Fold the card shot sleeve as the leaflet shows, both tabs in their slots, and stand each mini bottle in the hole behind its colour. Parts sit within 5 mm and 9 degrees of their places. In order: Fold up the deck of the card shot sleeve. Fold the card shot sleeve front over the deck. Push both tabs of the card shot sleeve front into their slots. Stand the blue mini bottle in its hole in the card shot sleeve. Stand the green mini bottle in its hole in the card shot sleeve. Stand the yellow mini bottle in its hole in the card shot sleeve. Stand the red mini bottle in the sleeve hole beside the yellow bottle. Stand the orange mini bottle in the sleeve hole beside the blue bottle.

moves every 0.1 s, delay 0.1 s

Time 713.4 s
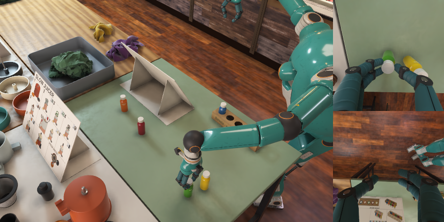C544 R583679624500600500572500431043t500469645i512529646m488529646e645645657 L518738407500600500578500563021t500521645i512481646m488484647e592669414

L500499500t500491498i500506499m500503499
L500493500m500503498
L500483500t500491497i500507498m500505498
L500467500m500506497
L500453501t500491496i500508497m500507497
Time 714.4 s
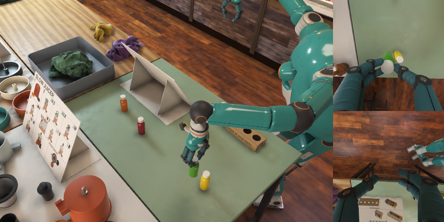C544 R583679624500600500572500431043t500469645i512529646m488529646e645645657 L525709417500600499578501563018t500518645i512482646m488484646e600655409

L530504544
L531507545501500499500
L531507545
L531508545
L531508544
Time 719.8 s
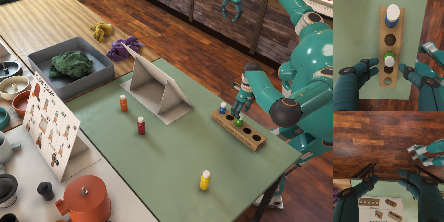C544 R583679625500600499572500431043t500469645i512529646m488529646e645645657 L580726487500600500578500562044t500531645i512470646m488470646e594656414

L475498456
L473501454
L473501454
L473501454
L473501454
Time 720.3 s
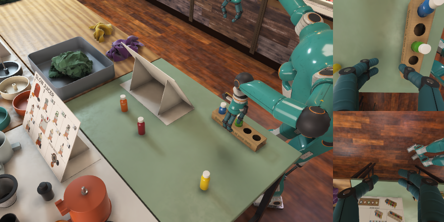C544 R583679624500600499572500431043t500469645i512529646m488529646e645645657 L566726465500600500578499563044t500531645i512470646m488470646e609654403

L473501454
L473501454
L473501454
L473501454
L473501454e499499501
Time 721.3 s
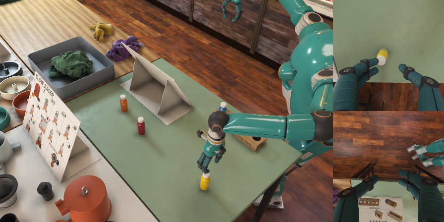C544 R583679624500600500572500431043t500469645i512529646m488529646e645645657 L536728415501600501578499563044t500531645i512470646m488470646e609657402

L500503500
hold
hold
hold
L498508501t500495500i500504500m500504500
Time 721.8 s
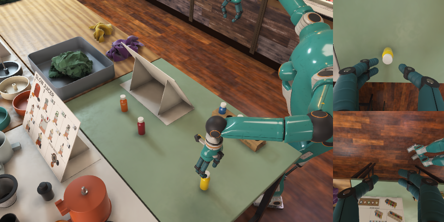C544 R583679624500600500572500431043t500469645i512529646m488529646e645645657 L536729415500600500578500562044t500531645i512470646m488470646e609657402

L497515502
L498518502t500495500i500504500m500504500
L499516501t500495500i500504500m500504500
L500513500t500495500i500504500m500504500
L500509500t500495500i500504500m500504500
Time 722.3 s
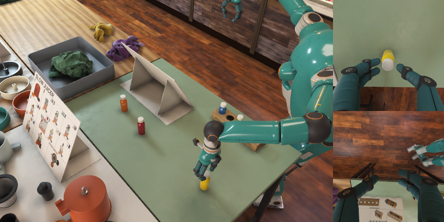C544 R583679624500600500572500431043t500469645i512529646m488529646e645645657 L535737415500600500578500562031t500524645i512476646m488476646e607660403

Lt500495500i500504500m500504500
L500502500t500495500i500504500m500504500
Lt500495500i500504500m500504500
L500500500t500498500i500504500m500504500
Lt500501500i500499500m500504501
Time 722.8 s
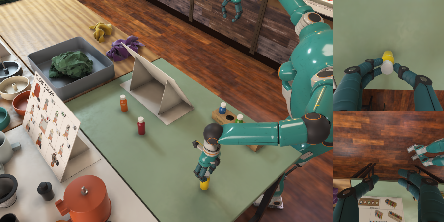C544 R583679624500600500572500431043t500469645i512529646m488529646e645645657 L535738416500600500578500563021t500519646i512480647m488481646e607660403

Lt500496499i500502500m500501500
Lt500490497i500505499m500503499
L500499500t500486495i500508497m500506497
L500495500t500490497i500507498m500506498
L500487500i500509497m500508497
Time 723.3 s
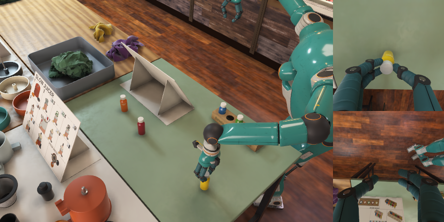C544 R583679624500600500572500431043t500469645i512529646m488529646e645645657 L535737415500600500578500562018t500516645i512480647m488481646e607660403

L500473501t500491496
L501462505500501500500t500490496
L506467517500506500500t500489496i500510497m500508498
L510479531500512500500t500488495i500511496m500509497
L513488539500515499500t500487495m500510497
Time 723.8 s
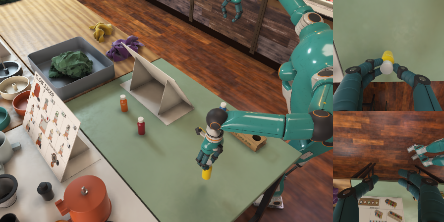C544 R583679624500600500572500431043t500469645i512529646m488529646e645645657 L538722423500600500584500555018t500516645i512481646m488481646e610655402

L514492543500516499500
L514494545500516500500e497496503
L514494545501516500500e494495505
L514494545501516499500
L515494545500516499500
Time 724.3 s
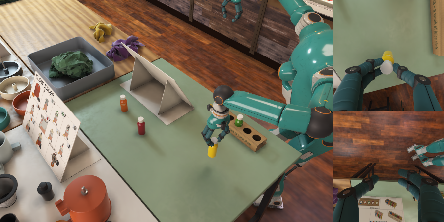C544 R583679624500600500572500431043t500469645i512529646m488529646e645644657 L546718447500600500596500527018t500516645i512481646m488482646e608654404

L515494545500516500500
L513494541501515500500
L508499525501509500500
L503504508500503499500
L500504500
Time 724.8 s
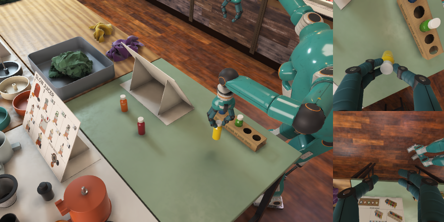C544 R583679624500600500572500431043t500469645i512529646m488529646e645645657 L552717464500600499600500506018t500516645i512481646m488482646e602654408

hold
hold
hold
B500499502
B501497507
B502494513
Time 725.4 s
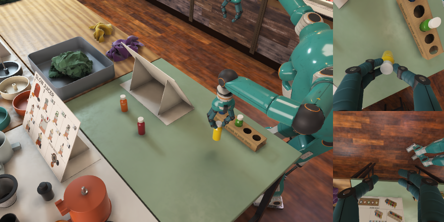C544 R582679624500600500573500432043t500469645i512529646m488529646e644645657 L552718463501600500600499507018t500516645i512481646m488482646e603654408

B503491521
B504489528
B506486535
B507483541
B508481547
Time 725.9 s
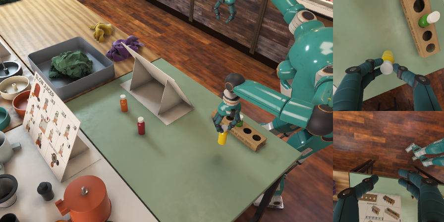C544 R569679619500600500580500441043t500469645i512529646m488529646e627644659 L559718456500600500598500519018t500516645i512481646m488482646e616654407

B508478553
B509476559
B510474563
B512473568
B513471572
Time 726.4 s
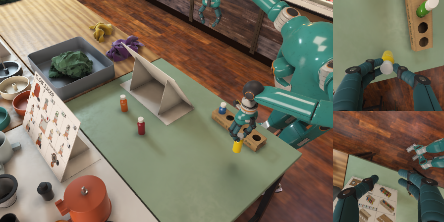C544 R545679604500600500593500463043t500469645i512529646m488529646e594644658 L577717443500600500590500544018t500516645i512481646m488482646e641654410

B513470575
B513469577
B513468579
B514468581
B514467582
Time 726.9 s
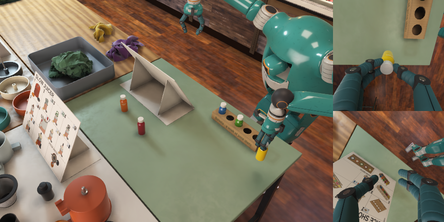C544 R522679578500600500600500493043t500469645i512529646m488529646e553644645 L601717435500600500573500569018t500516645i512481646m488482646e672654422

B514467582
B514467581
B514468581
B514469579
B513469576
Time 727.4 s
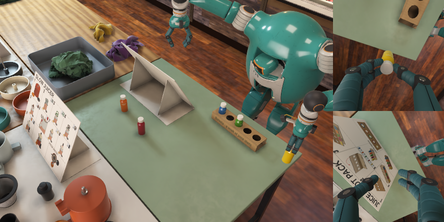C544 R508679549500600500598500521043t500469645i512529646m488529646e516645618 L624717433500600500550500586018t500516645i512481646m488482646e699654444

B512470573
B512472570
B511473566
B510475562
B509477557
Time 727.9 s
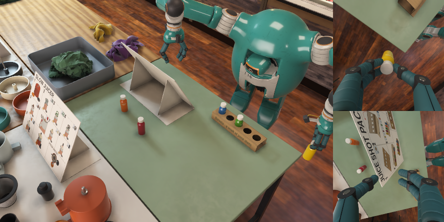C544 R503679517501600500588500548043t500469645i512529646m488529646e493645589 L647718439500600500524500597018t500516645i512481646m488482646e715654468

B508479551
B507482545
B506484539
B505487533
B504490526
